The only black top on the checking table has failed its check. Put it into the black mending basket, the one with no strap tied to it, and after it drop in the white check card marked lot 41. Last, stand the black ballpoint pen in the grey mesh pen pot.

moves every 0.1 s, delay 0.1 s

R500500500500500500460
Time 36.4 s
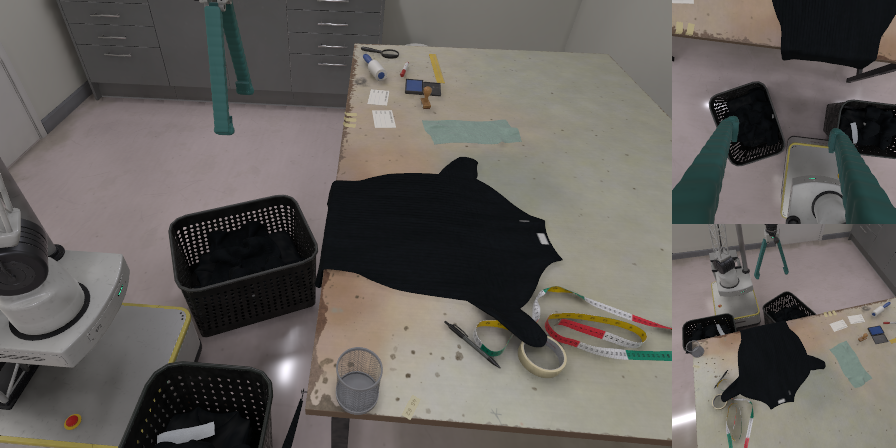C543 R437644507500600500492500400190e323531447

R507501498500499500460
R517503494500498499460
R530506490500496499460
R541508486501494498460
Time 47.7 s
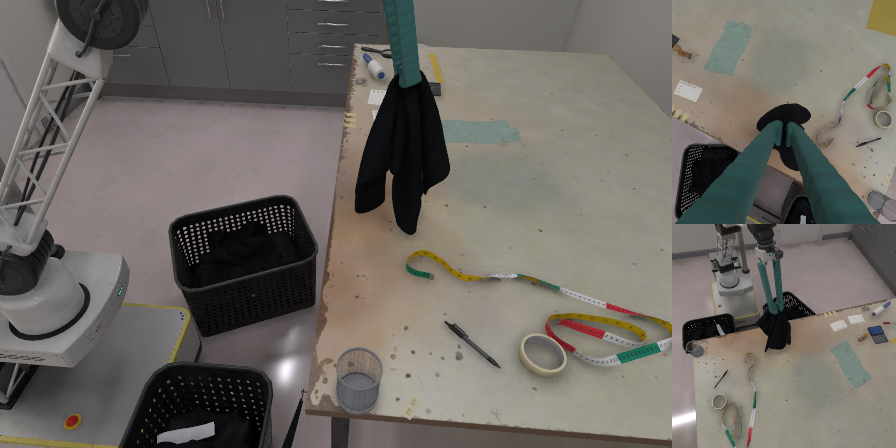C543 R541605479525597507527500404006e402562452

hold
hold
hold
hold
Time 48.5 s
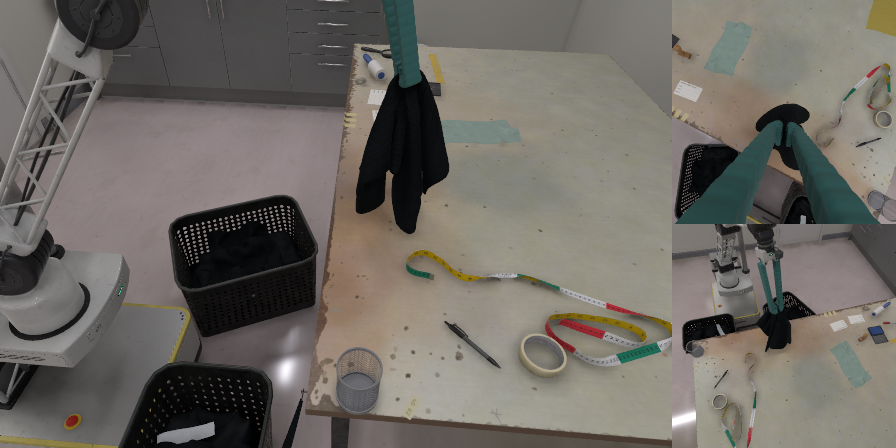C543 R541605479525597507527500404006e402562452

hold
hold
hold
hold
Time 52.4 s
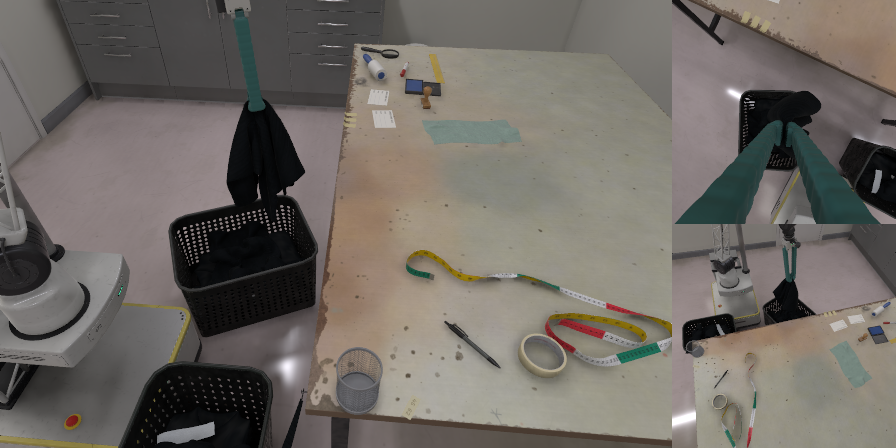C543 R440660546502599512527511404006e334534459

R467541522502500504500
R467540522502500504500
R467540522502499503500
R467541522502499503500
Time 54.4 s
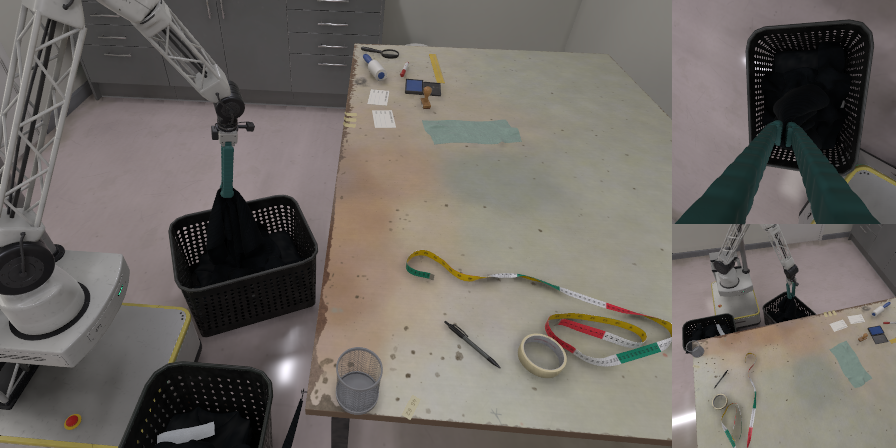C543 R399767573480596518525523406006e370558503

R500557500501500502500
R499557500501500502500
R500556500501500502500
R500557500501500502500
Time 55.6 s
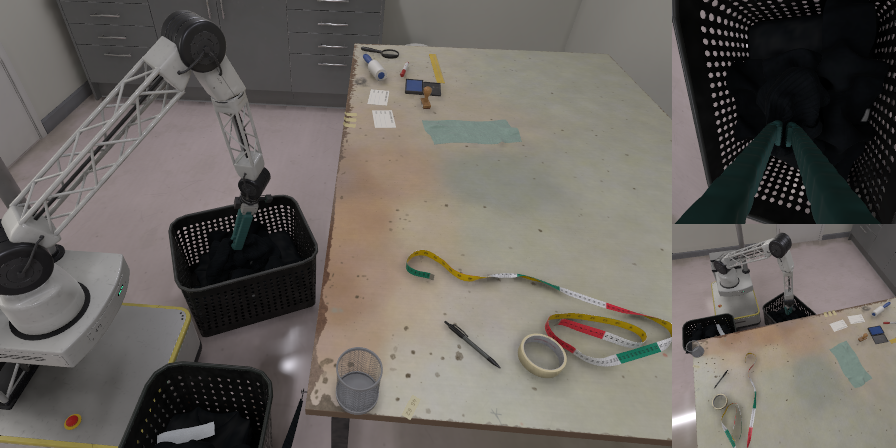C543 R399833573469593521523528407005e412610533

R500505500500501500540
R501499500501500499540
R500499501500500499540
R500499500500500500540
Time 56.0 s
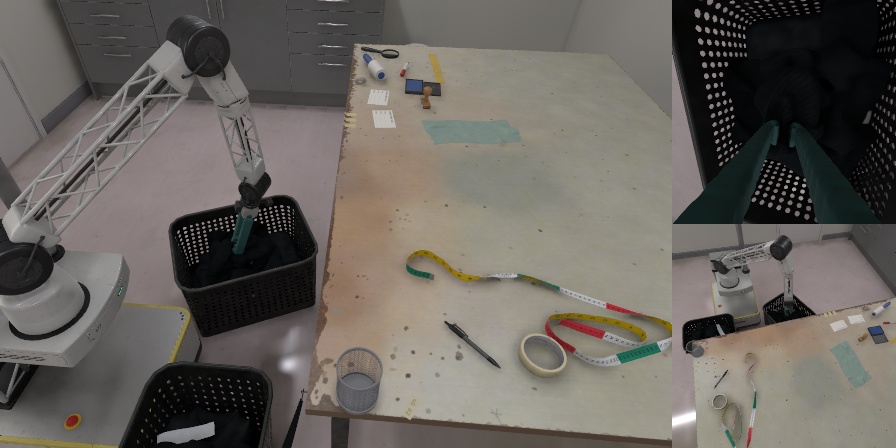C543 R399835573469593521523529407026e413611533

R500499500500500500535
hold
hold
hold
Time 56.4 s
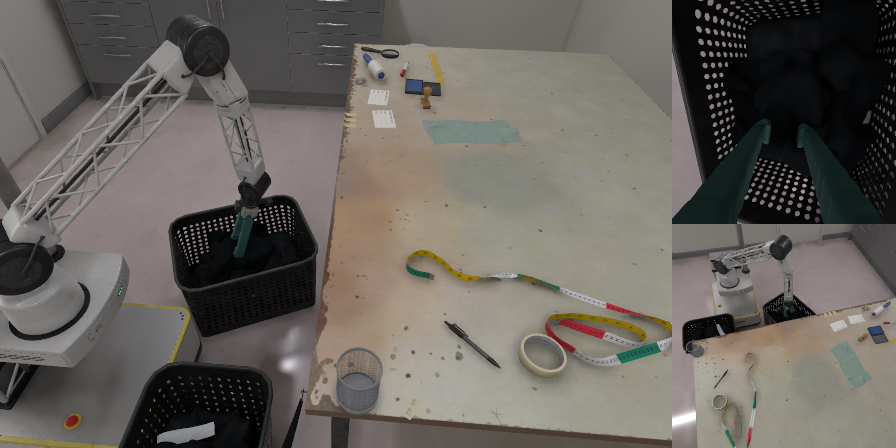C543 R399835573469593521522529407066e412611533

R500500500
hold
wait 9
R503490497499499498490
R507478495498497497490
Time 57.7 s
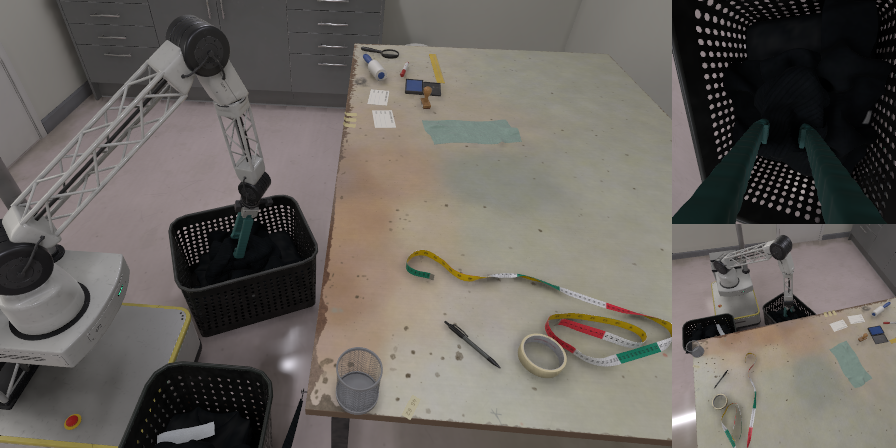C543 R400834572470593520523528407066e412609533

R512463493497495495490
R516456491496494493500
R519449494495493492479
R520448499494492492500
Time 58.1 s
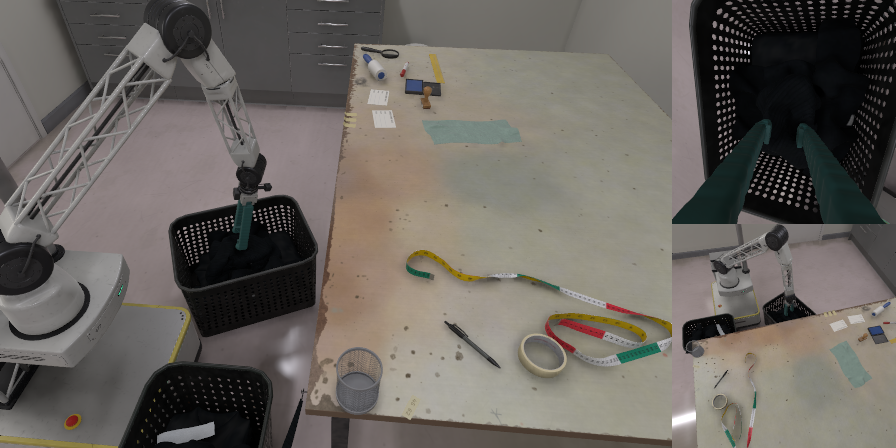C543 R405819570476596516531523408056e404597528

R521447505494492492500
R523448510494492492500
R523449513495492492500
R525450513495492491500
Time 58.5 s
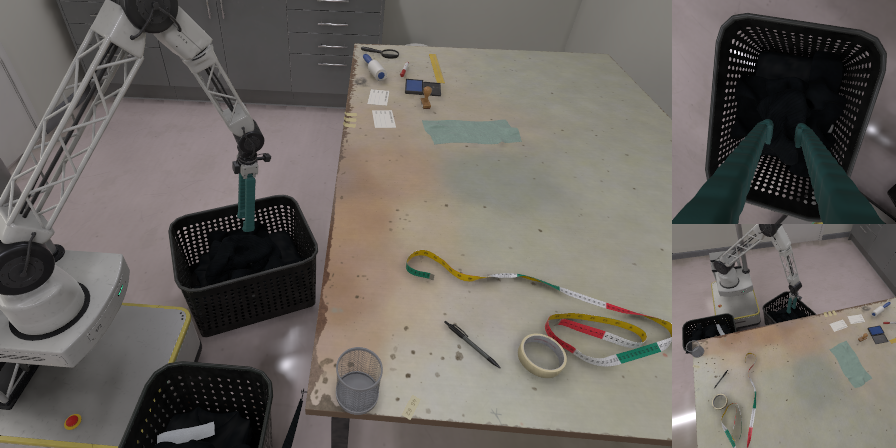C543 R415794573487599505545511411041e385577522

R526449511495493491500
R526450510495493492500
R526449508495493492500
R526449507495493492500
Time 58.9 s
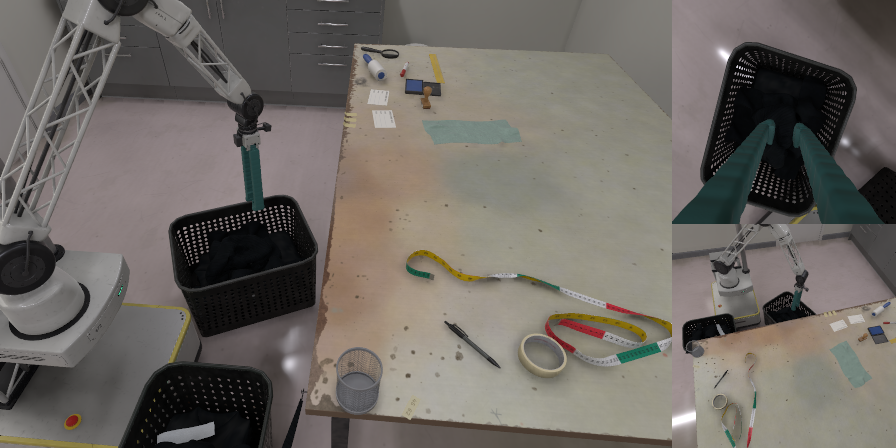C543 R426773577498600498554499416041e374568518

R526449506495493491500
R526450506495492491500
R526449506495492491500
R527449505495493491500
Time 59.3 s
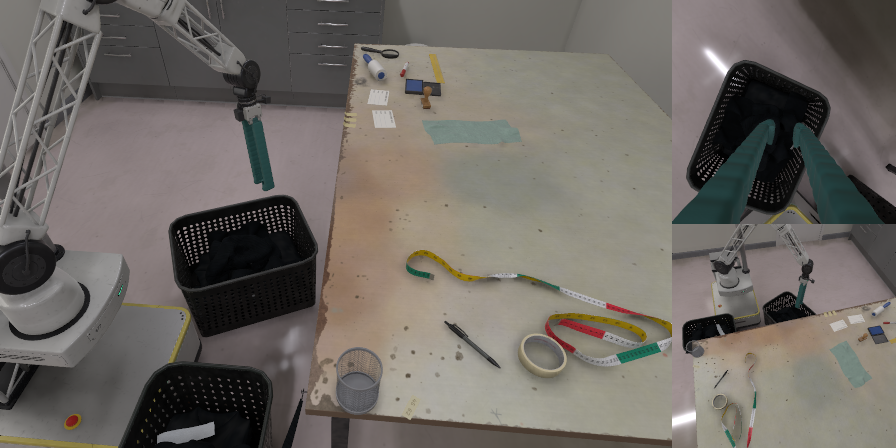C543 R437751580511599492563487423041e365561514

R527449505495493492500
R526449505495493492500
R526449505495493491500
R527449505495493491500
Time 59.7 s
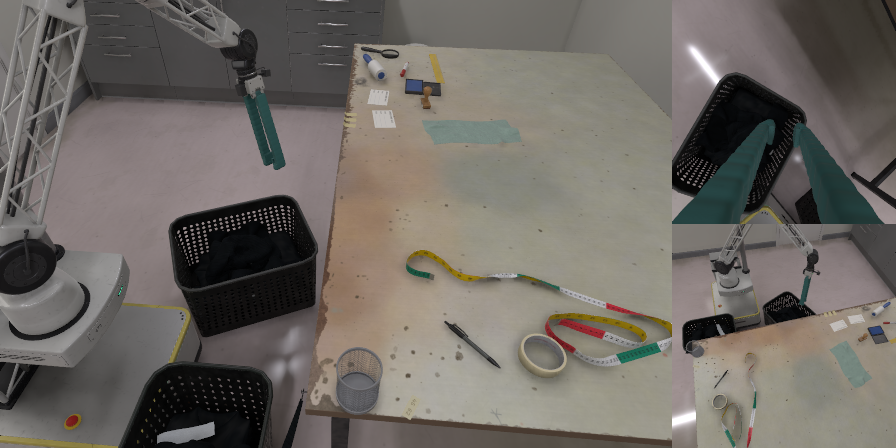C543 R447732582521597488567476430041e360558511

R528449505495492491500
R528449505495492491500
R529451506495492490500
R532453507495493490500
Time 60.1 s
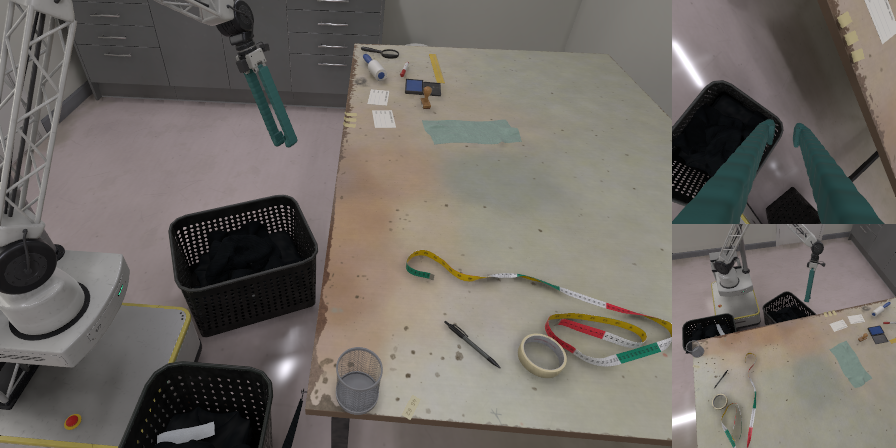C543 R459711584534593485571464440041e355555508

R536455508495492490500
R539459509494492489500
R542462510494491489500
R545466511494491489500
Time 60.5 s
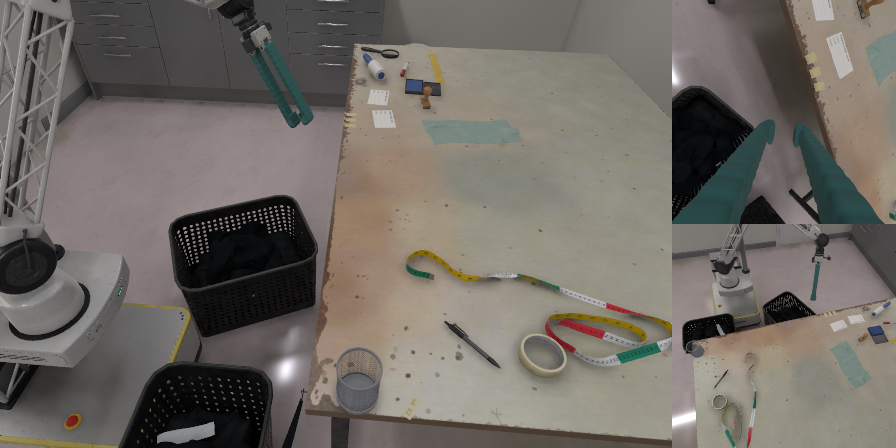C543 R476691588549585482572449453041e354555509

R550470511495491488500
R552476513495491488500
R553482513495491488500
R554486514495491488500
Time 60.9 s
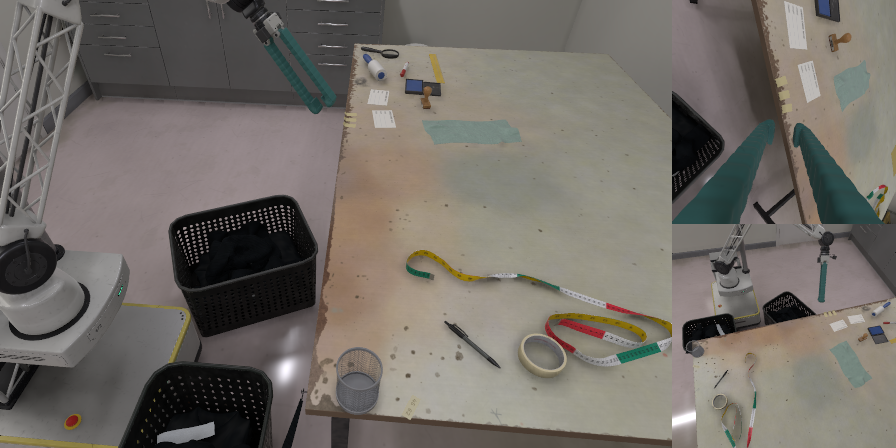C543 R498680593562577483569436466041e359558513

R555491514495491489500
R556495515495491489500
R557499515495492489500
R557503515496492489500
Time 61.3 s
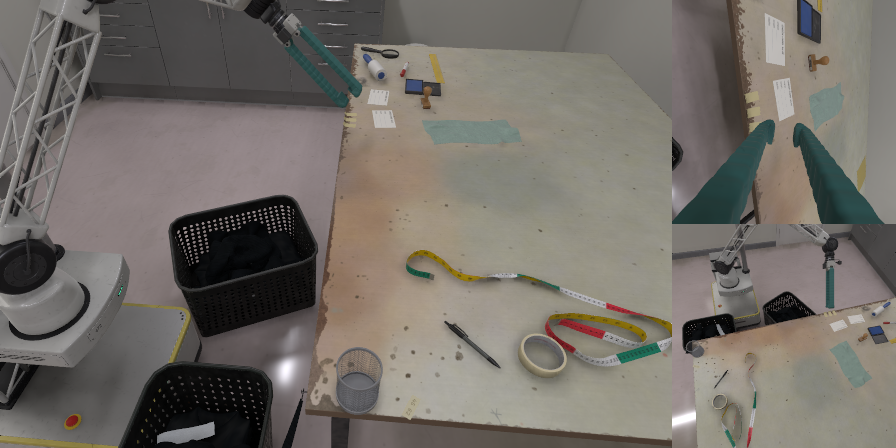C543 R521676599573567485564426479041e367566519

R557506515496491489500
R556506515496491490500
R553507515496492490500
R549506513497493491500
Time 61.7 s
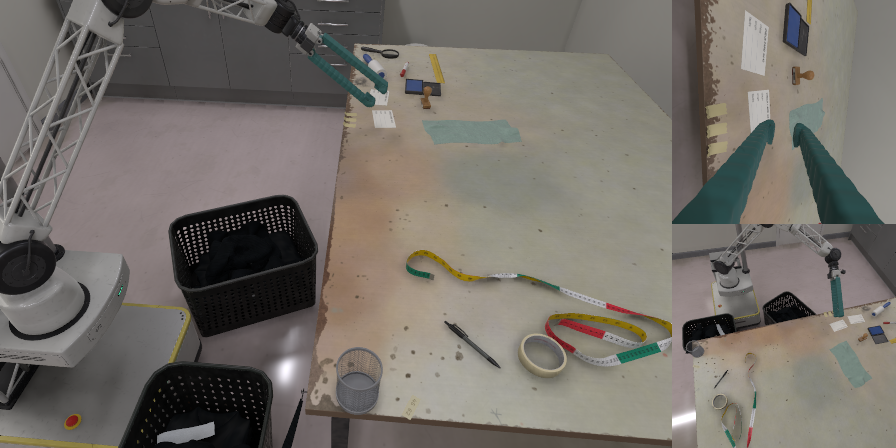C543 R541678605581558489557419489041e376573523

R538505511498494492500
R527504506499495494500
R514502504
hold
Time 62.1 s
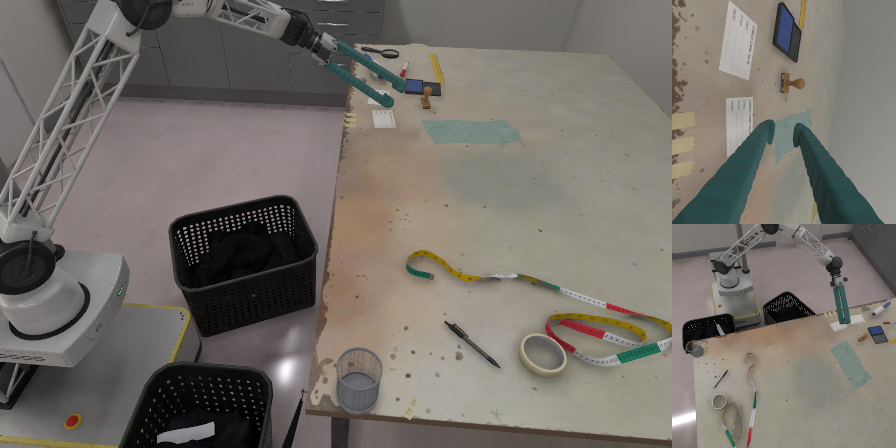C543 R556680608586551493550414496041e384580527

hold
hold
hold
R500511500
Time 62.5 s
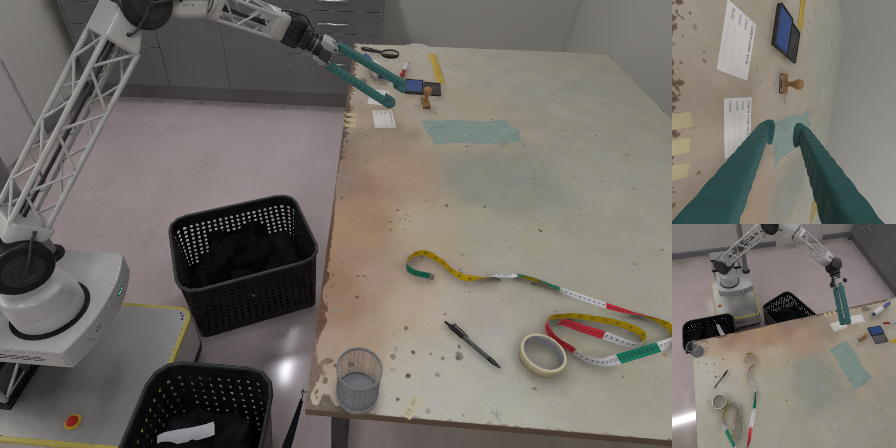C543 R556680609586550494550413496041e384580527

R501521500
R502526500
R501521499
R500518499
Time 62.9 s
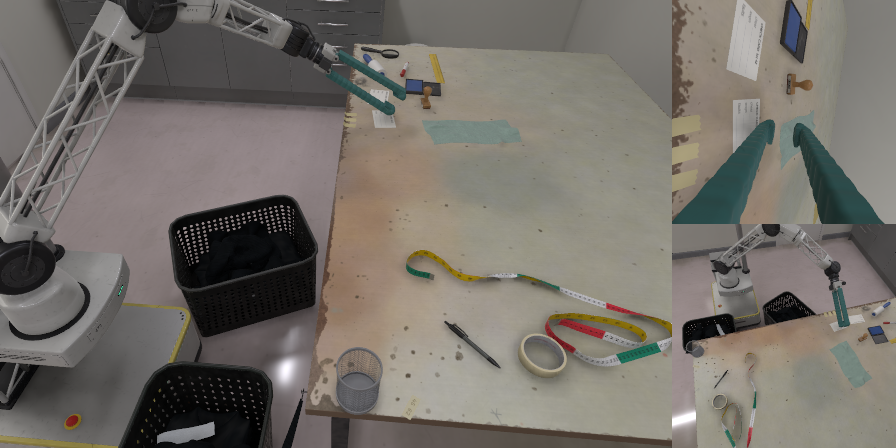C543 R557689609586550494550413496041e386583529

R499516498
R496509490
R492503480
R489503469
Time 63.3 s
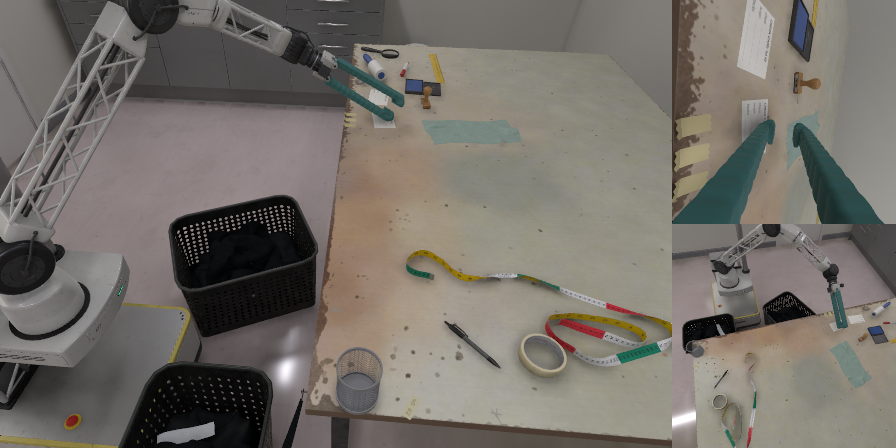C543 R555692605587550494549413496039e386582527

R487503463
R487503460
R486503459
R486503460
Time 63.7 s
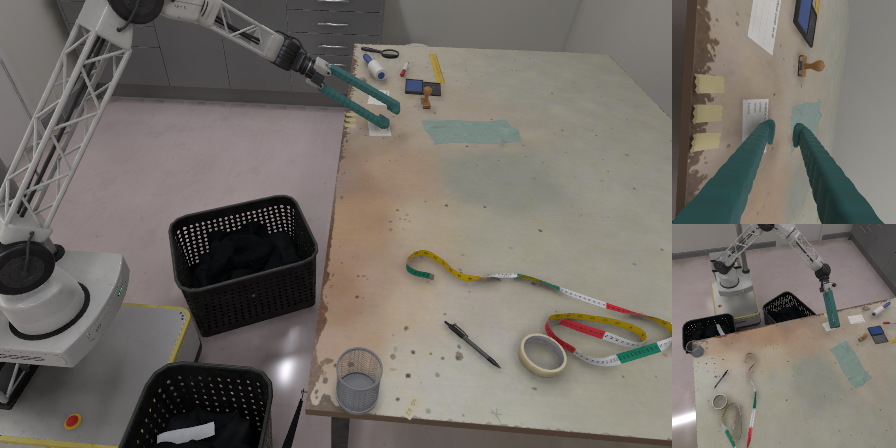C543 R550692592587549495549413496039e382575520

R484503460
R479503464
R473503470
R467503479
